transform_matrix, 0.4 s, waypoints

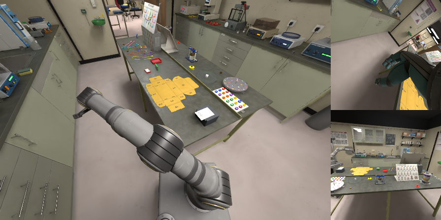R 387 497 233, 4 3 -100, 83 55 5, 40, tips 13 13 105, 20 66 105, 5 65 105. Base. Head 0 50. Camera 15 160 687, 64 0 -77, 0 -100 0
matrix: -0.550 0.834 0.042 0.387 0.835 0.550 0.027 0.497 -0.001 0.050 -0.999 0.233; gripper: 0.040; thumb: 0.013 0.013 0.105; index: 0.020 0.066 0.105; middle: 0.005 0.065 0.105
base: 0.000 0.000 0.000
head: 0.001 0.872

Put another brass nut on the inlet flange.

base: 0.014 0.111 -0.251
head: 0.012 0.872
